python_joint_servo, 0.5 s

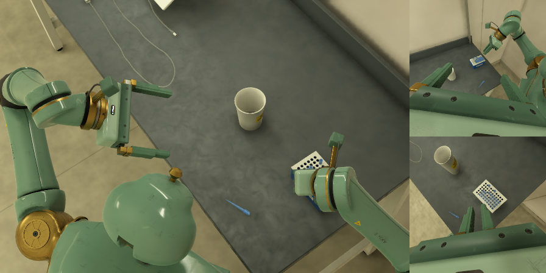R joints 98 62 -41 134 -125 121 5, 449 -221 189, 45 28 -85, 43 -90 -7, 16. L joints 124 38 -36 125 -105 101 -3, 357 59 389, 41 -76 -51, -91 -36 -19, 110. Torso joints 187. Camera -81 -293 1311, 42 25 -87, 39 -92 -8
right.servo_j([1.710, 1.079, -0.722, 2.333, -2.187, 2.108, 0.090])
right.gripper.move(0.016)
left.servo_j([2.164, 0.661, -0.625, 2.175, -1.839, 1.756, -0.046])
left.gripper.move(0.110)
torso.move(0.187)

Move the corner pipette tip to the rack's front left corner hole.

right.servo_j([1.744, 1.083, -0.977, 2.259, -2.347, 2.275, 0.090])
